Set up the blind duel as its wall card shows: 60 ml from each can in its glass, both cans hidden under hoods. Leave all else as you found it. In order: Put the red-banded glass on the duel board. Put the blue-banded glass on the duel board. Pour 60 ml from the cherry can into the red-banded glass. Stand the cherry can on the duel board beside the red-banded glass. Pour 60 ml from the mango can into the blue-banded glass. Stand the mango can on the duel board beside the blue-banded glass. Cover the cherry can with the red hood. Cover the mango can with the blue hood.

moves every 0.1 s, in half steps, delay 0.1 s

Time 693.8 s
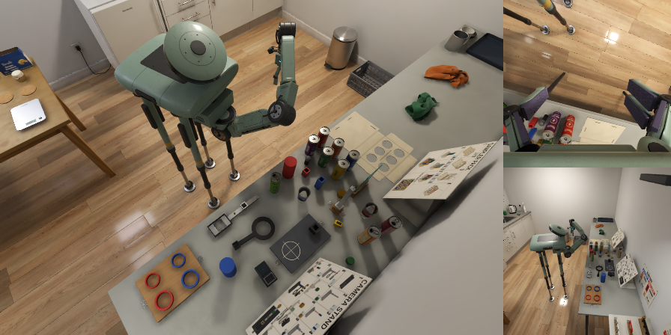C560 R537729516500600500554500584120e530711437

hold
R500496500
R500486500e500486500
R500472500e500470500
R500458500e500458500
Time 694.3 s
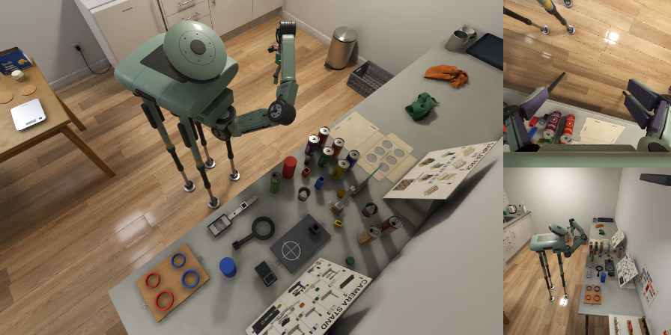C560 R537726516500600500554500584120e530710437

R500448500e498454502
R500448500e498454504
R500454500e500456502
R500460500e500458498
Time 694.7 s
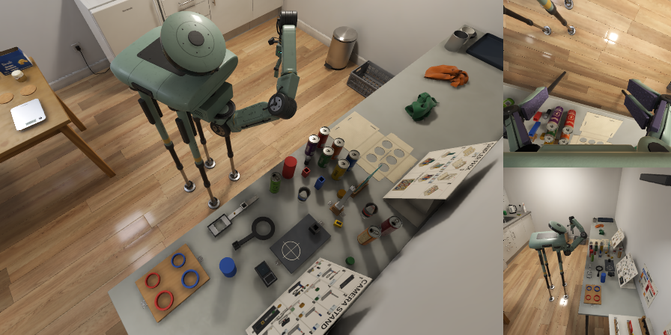C560 R537716516500600500553500584120e530700437

R500460500e500458498
R500456500e500458500
R500458500e500458500
R500458500e500456500
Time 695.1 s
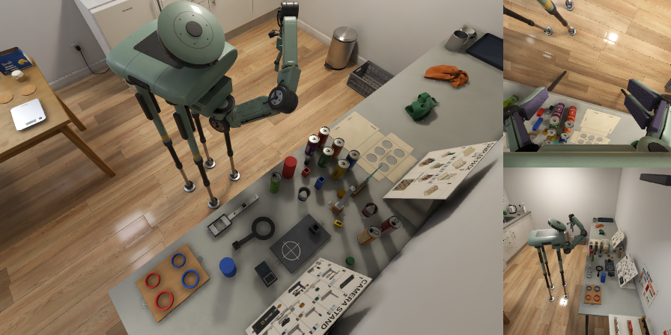C560 R537707516500600500554500584120e530692437

R500460500e500458500
R500460500e500460500
R500462500e502460500
R500470500e504464496
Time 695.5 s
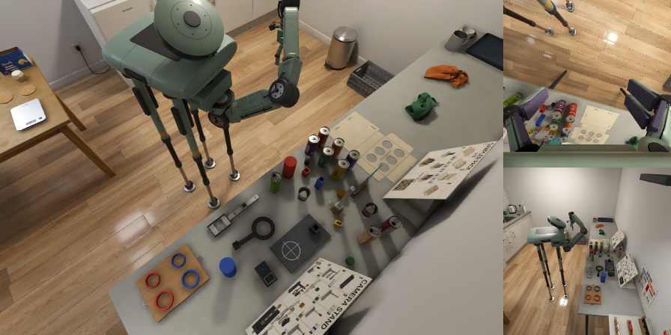C560 R537699516500600500554500584120e530683437

R500484500e502478496
hold
hold
hold
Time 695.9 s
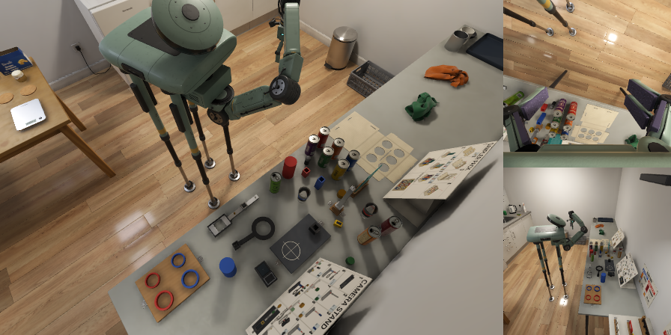C560 R537696516500600500554500584120e530678437

hold
hold
R500498502
R496494506504498502500
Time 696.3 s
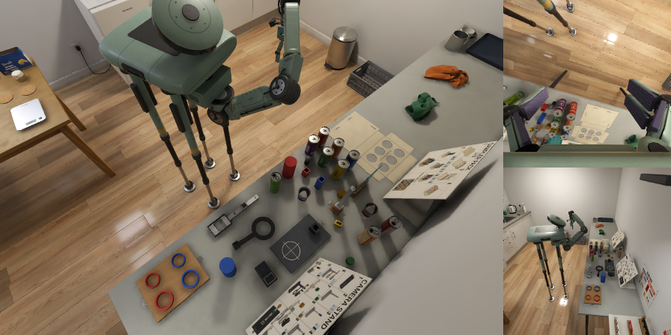C560 R537696516500600500554500584120e530678437

R490486512508496506500
R482476518514494510500e516514510
R476464524520492512500e524522516
R468454528524488516500e528528522
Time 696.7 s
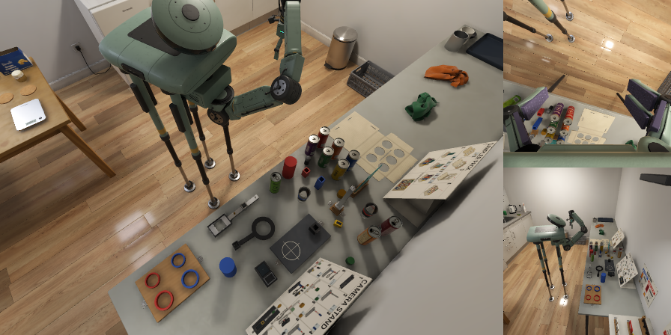C560 R534692519495600507551496586120e531679438

R464446528528484522500e530530526
R460434526532482528500e532536530
R458426520536480534500e536542538
R458416510538476540500e540552548
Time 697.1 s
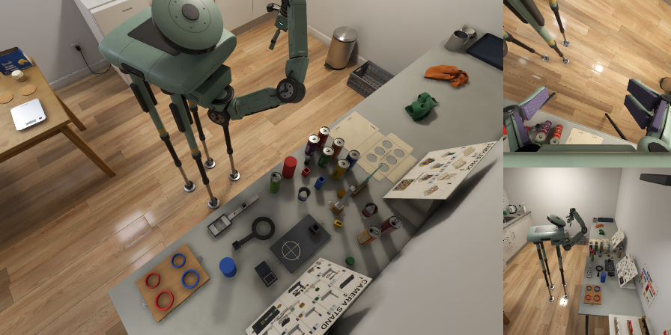C560 R526680524476594526542486590120e537685443

R466410498540472546500e540556554
R476406484542468552500e537564562
R492406468541464560500e535570570
R514412454539460566500e531576578
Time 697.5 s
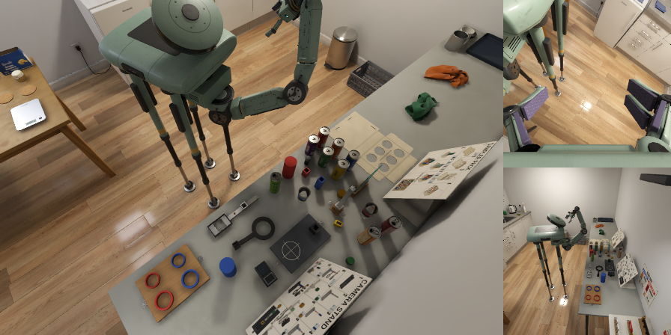C560 R520658521436564541529470591120e547700458

R541424442537454572500e525584586
R569446437535450576500e519590594
R595468441531446580500e509594606
R596490463517442572500e493578610
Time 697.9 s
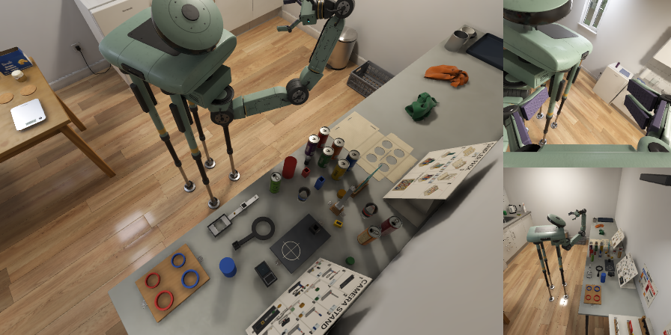C560 R530646510406519528518461590120e550713471

R574502495499436560500e481554618
R536500528482434542500e469528622
R506494550472430524500e455508622
R489490560468428512500e443498617
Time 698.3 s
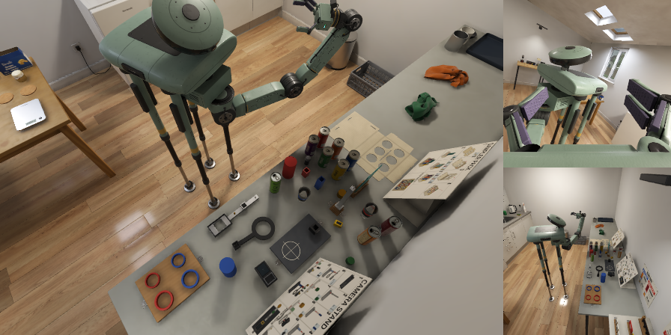C560 R543646512404479480487470594120e544724500

R487492560470426508500e437496615
R496490536492424508500e427492605
R518490478532424520500e431482587
R547498418570430541500e443476563
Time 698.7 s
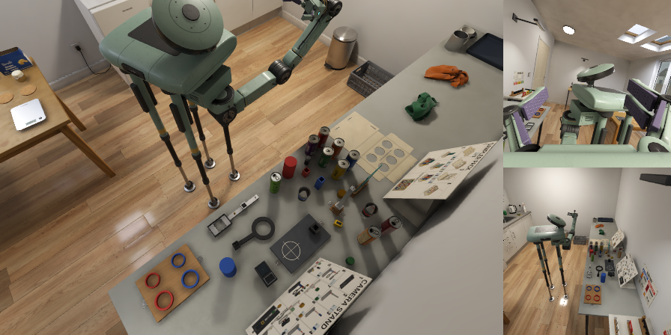C560 R542644520425471440445476580120e534723518

R579518381585438557500e460476540
R605540363583442557500e476472520
R627566347576444541500e494474500
R642588329566452513500e512476480
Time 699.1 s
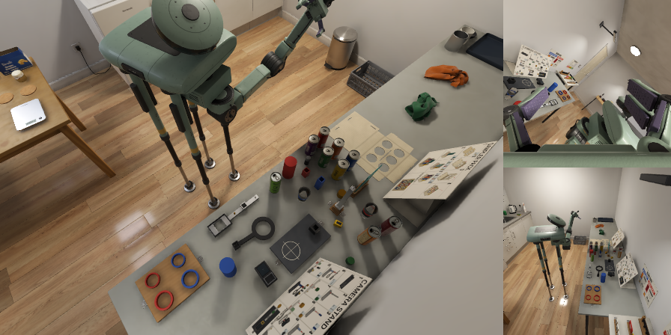C560 R559649496467497406441423523120e525718527

R642606317558464487500e526482466
R628618323552478468500e532486460
R607624343550490460500e528490460
R591626363550496456500e526490462
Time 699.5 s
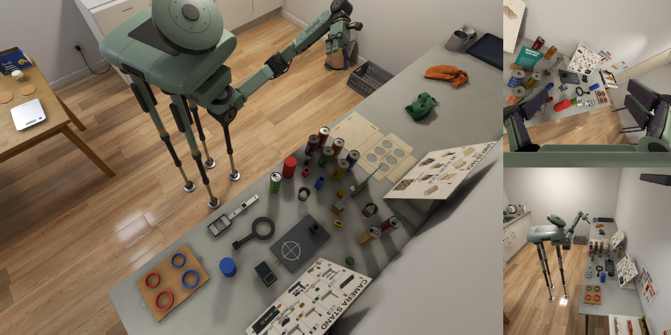C560 R590675457493542410430434475120e531713519

R575622385546502458500e522492466
R565616403544508458500e524492464
R555608418542512460500e518492468
R543596432538512464500
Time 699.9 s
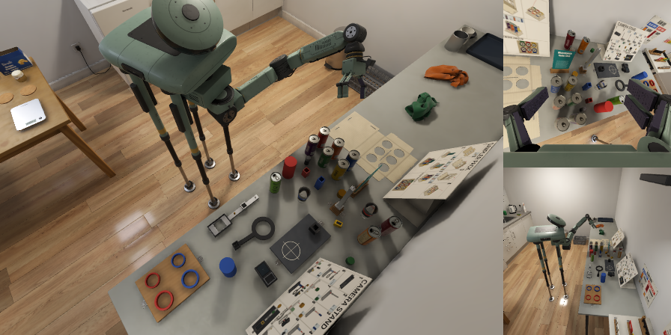C560 R603697439504567426415463463120e535712513

R532582446534512468500
R526568456530514474500
R520554464524514478500e510492480
R516542474518510482500e506492488
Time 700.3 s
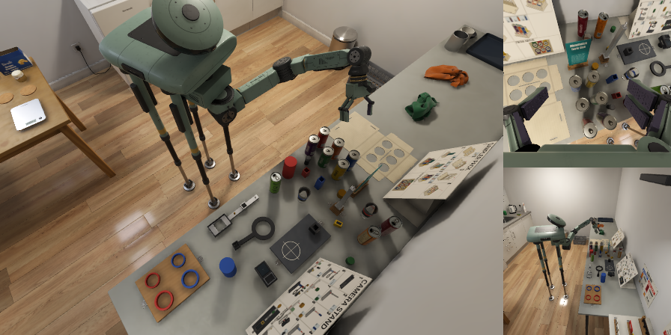C560 R610714430512581443407490465120e538712508

R510530484512508488500e502494494
R506518492508504494500e502498494
R502508496
hold
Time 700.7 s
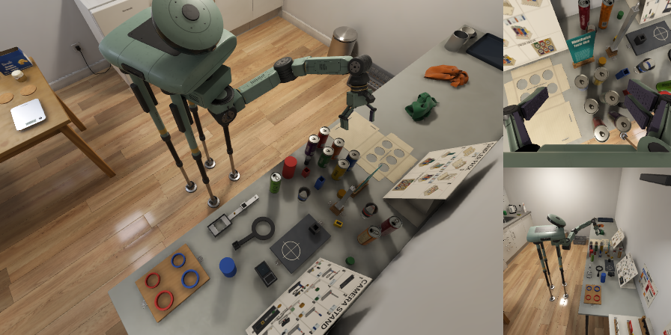C560 R613719427516585449405500470120e539710506

hold
hold
hold
B505503495
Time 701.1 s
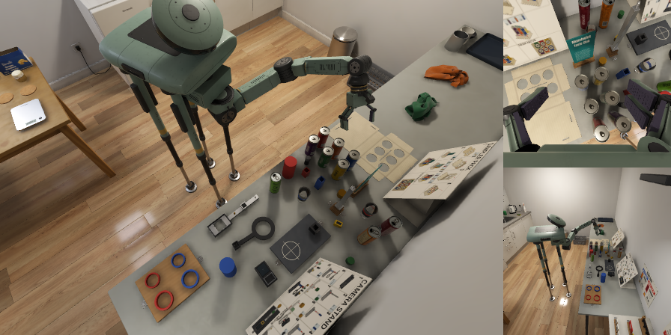C560 R612719427516584449405500469120e539710506

B515509486
B528517474
B540523464
B548527456
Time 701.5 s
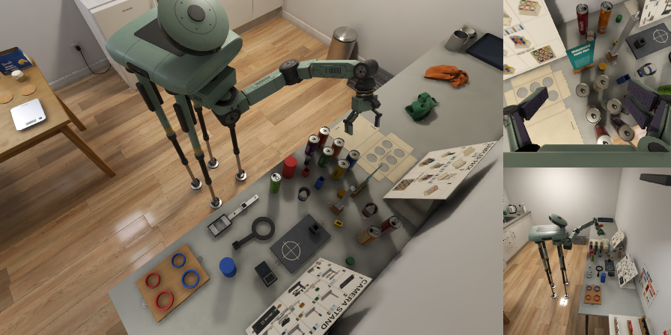C560 R619719414513584448403500476120e551710497

B554530451
B556531450
B556531449
B551529453
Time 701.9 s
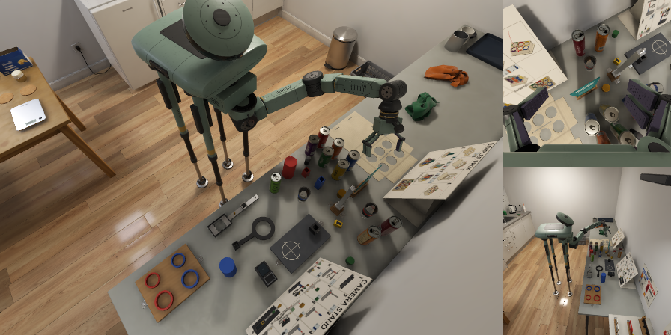C560 R631719387506584447401500488120e570710481

B545526458
B536520467
B525514477
B512507488
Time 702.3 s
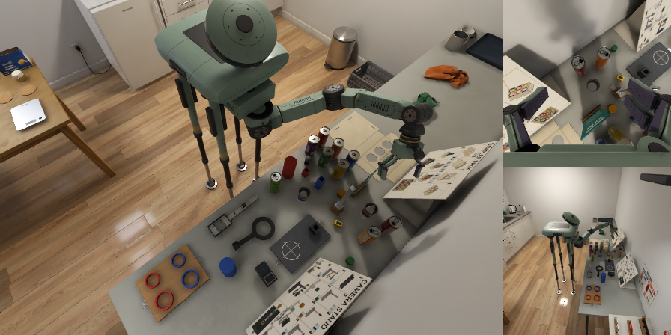C560 R638720361500585447400500500120e590710460

R498496502
hold
hold
hold
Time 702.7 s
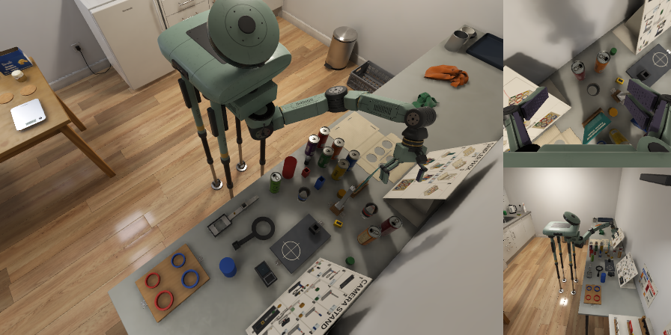C560 R637719359500584446400500501120e593710456

hold
hold
R502514494500506500500
R506530488502512500500
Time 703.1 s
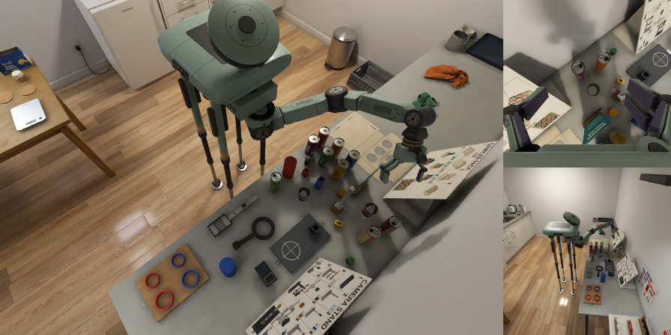C560 R638719358499584446400500501120e592710457

R512550482504520500500
R512564480506528498468
R510576478506534498500
R510584478506536498500
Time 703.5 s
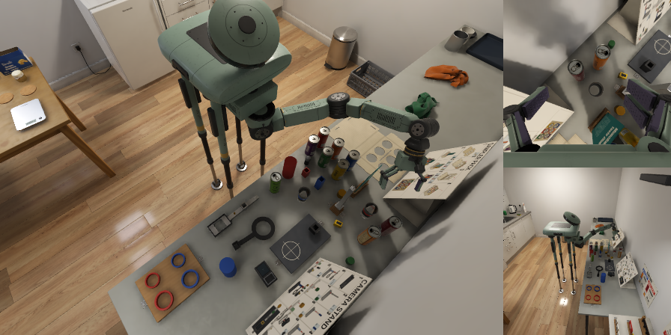C560 R640732354490586451402500521113e595716449

R508584482506536498500
R502582488506536498500
R494578496506536496500
R488574502506536496500
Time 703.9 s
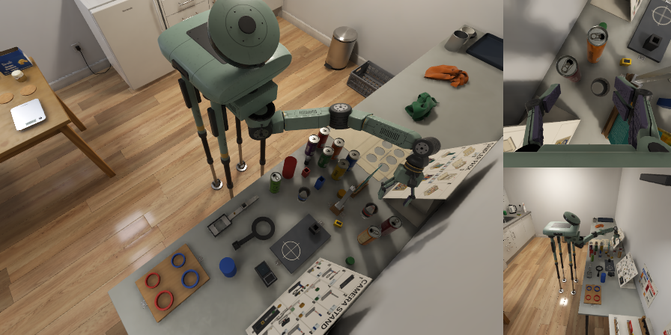C560 R641748351479588457410500543088e596722442

R480560512506532496500
R474546520506528496500
R474528524504520498500
R478516520502512498500
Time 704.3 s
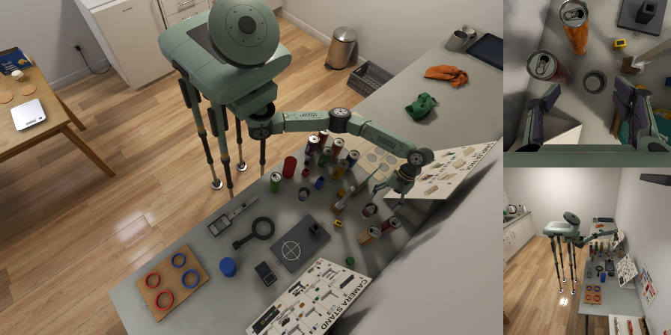C560 R637760354474590466422500562088e597728441

R488506512
R496502504500502500500
hold
hold
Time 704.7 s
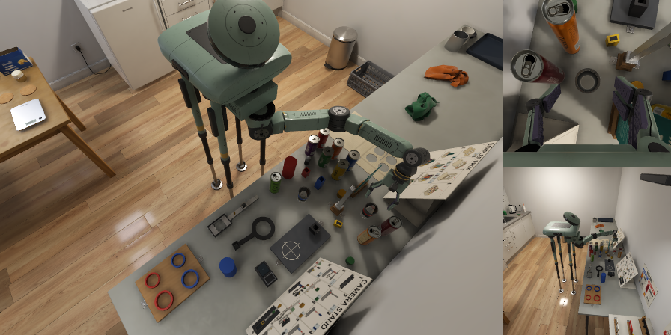C560 R634761356473591468424501565088e597729444

R500500500
hold
hold
R496514496500500500490
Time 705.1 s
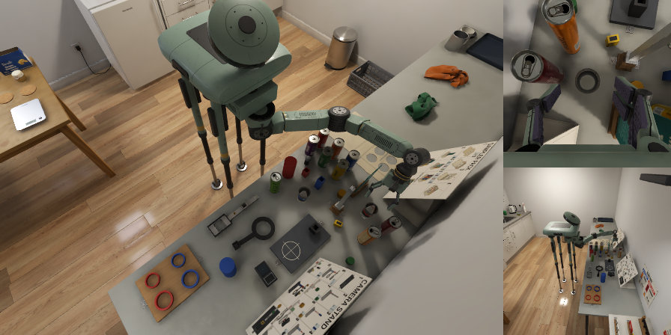C560 R634761356473591468424500565088e597729444

R492532492
R488550488
R488558488
R488556488
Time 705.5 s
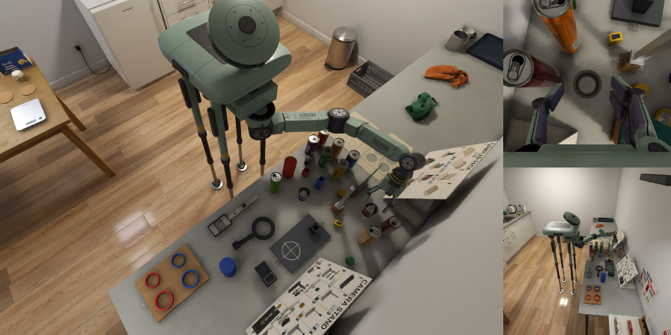C560 R633768354473591468424500565078e597732445

R488546490
R492536492
R494530492
R494528492
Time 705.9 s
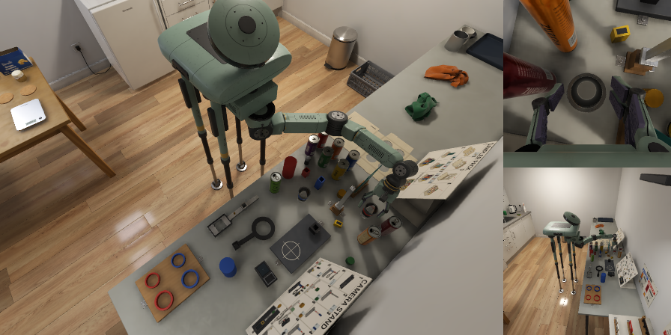C560 R631777352473591468424500565078e596738445

R494524494
hold
R500504500
hold
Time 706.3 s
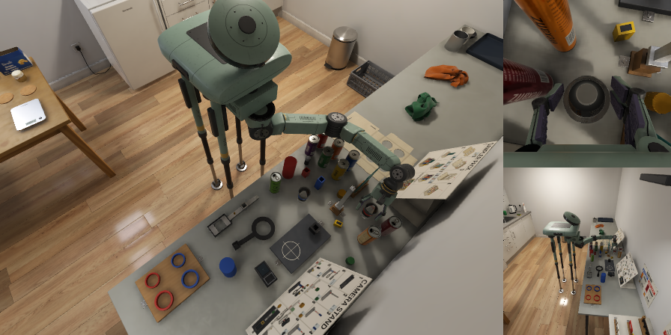C560 R630781351473591468424500565078e596740445

R500500500
hold
hold
R500500500500500500470
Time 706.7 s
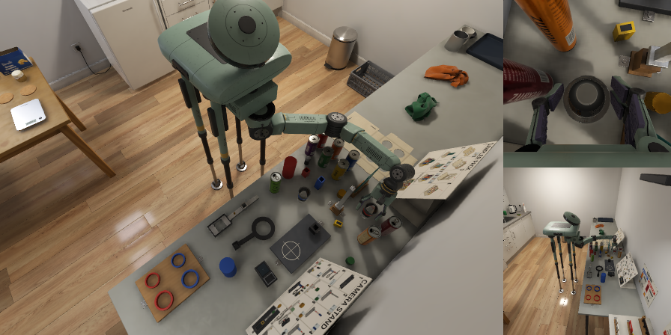C560 R630781351473591468424500565078e596740445

hold
R500500500
hold
hold
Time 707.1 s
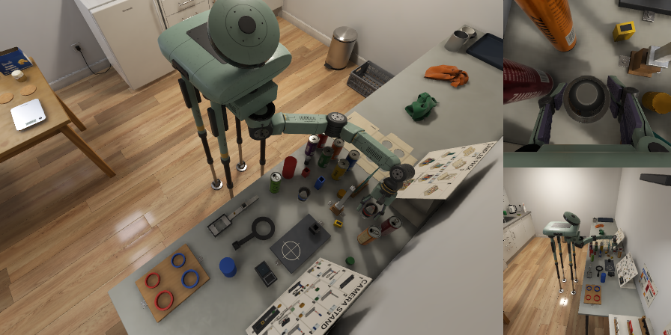C560 R630781351473591468424500565062e596740445

hold
hold
hold
R500498500500500500494
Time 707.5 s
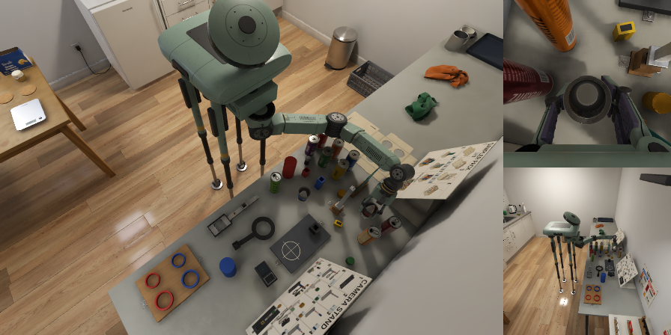C560 R630782351473591468424500565051e596740445

hold
hold
R500500500
hold
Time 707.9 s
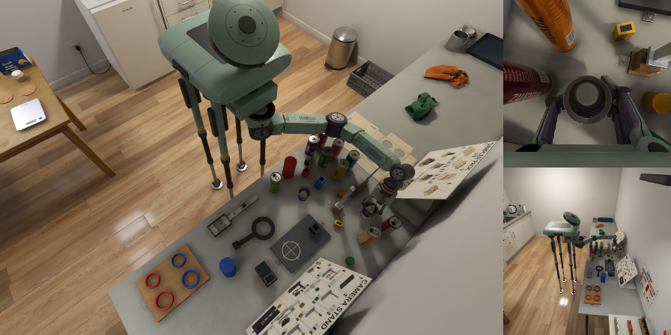C560 R630781351473591468424500565051e596740445

hold
R500486500
R500468500
R500452500
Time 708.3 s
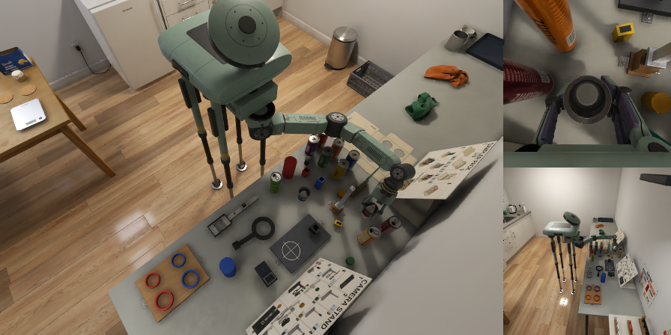C560 R630780351473591468424500565051e596740445

R500446500
R500454500
R500468500
R500486500
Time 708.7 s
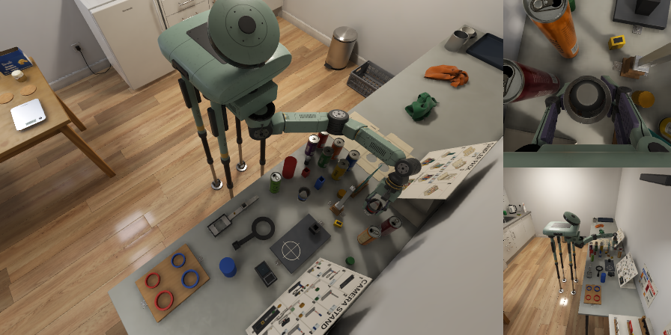C560 R630770351473591468424500565051e597735444

hold
hold
R492482496
R484462490500498502500
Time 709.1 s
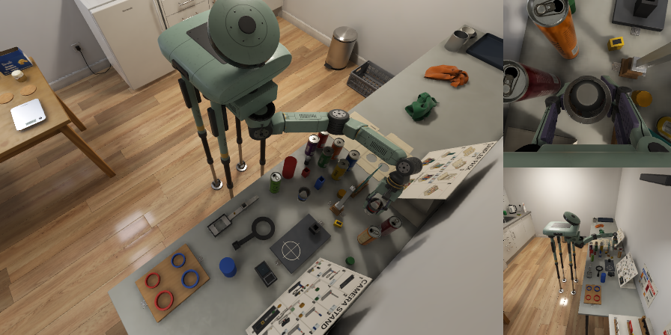C560 R630769351473591468424500565051e597734444

R474436482
R470420476
R464402472
R460398472
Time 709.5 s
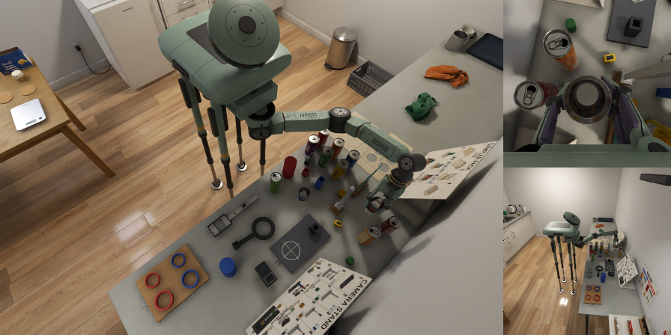C560 R624752346472590468423500564051e596725440

R454394470
R454402470500498500500
R446404470
R436406469500498500500
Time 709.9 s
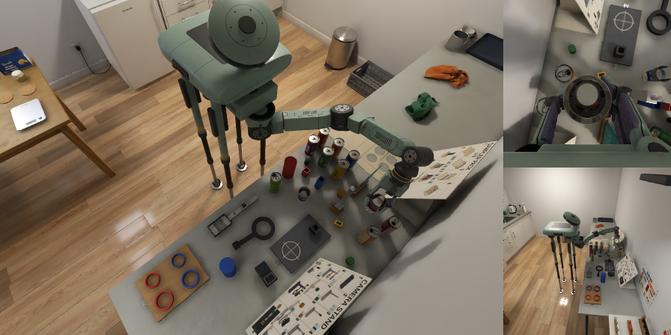C560 R613731340473590467423500564051e595713434

R428418471
R418426471500498500500
R410436471
R402444473
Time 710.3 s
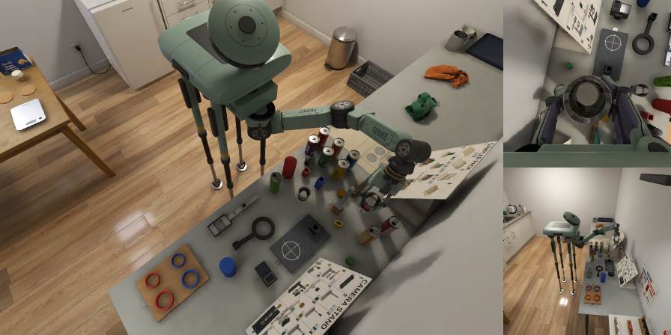C560 R599716335474591467422500563051e592706430

R396454475500498502500
R394466479
R392478479500498500500
R388486481
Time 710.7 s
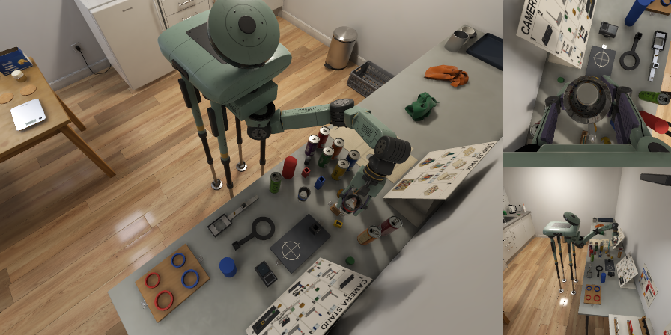C560 R577708329474591467421500562051e590699427

R388492481500498502500
R388498481
R388504479500498502500
R390508477e490506454
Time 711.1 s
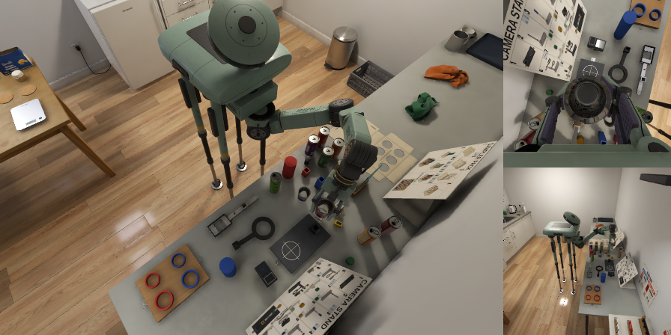C560 R553707325474591467420499560051e587695423

R390514477498498500500e490512446
R390518475e484504446
R390524475500498500500e481510436
R394526475e479512434
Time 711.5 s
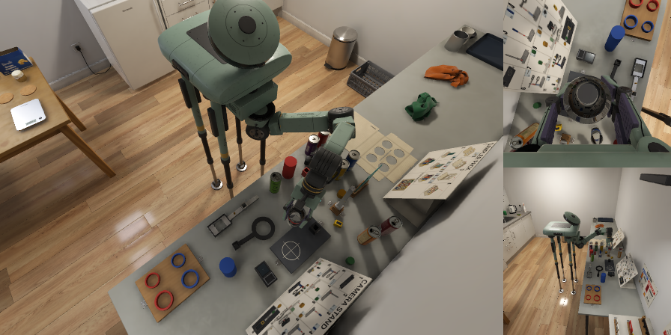C560 R530710320475591466419500559051e584695413

R392534473500498502500e473504438
R394538471e469508434
R396540471498498500500e465520426
R400542471e461514430
